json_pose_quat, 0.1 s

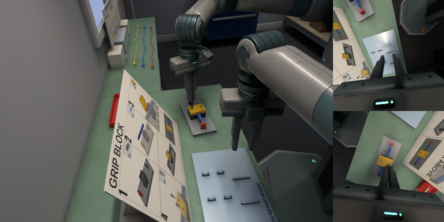R 596 114 103, 0 0 -100, 80 60 0, 3. L 427 361 142, 1 0 -100, -99 -15 -1, 30. Base. Camera 498 778 597, 22 -74 -64, -97 -21 -9
{"right": {"position": [0.596, 0.114, 0.103], "rotation": [0.001, -0.447, -0.895, -0.001], "gripper": 0.003}, "left": {"position": [0.427, 0.361, 0.142], "rotation": [0.001, -0.758, 0.653, -0.002], "gripper": 0.030}, "base": [0.000, 0.000, 0.000]}

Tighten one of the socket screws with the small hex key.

{"right": {"position": [0.595, 0.113, 0.099], "rotation": [0.001, -0.538, -0.843, -0.001], "gripper": 0.000}, "left": {"position": [0.427, 0.362, 0.142]}}
